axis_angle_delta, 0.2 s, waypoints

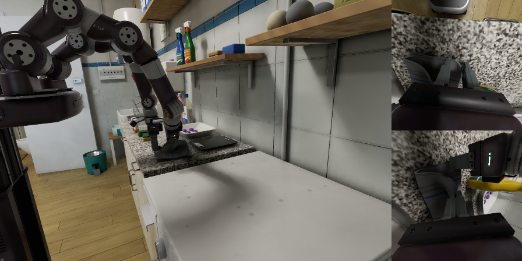R 485 -15 102, 9 70 -70, 8 70 71, 3. L 429 70 50, 1 3 -100, 13 99 3, 30. Camera 233 -906 357, 38 89 -24, 91 -41 -6

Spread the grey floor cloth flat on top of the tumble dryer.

right position: 0.0 0.0 0.0; rotation: 0.97 -0.25 -0.03 0.1; gripper: 0.0
left position: 0.0 0.0 0.0; gripper: 3.0
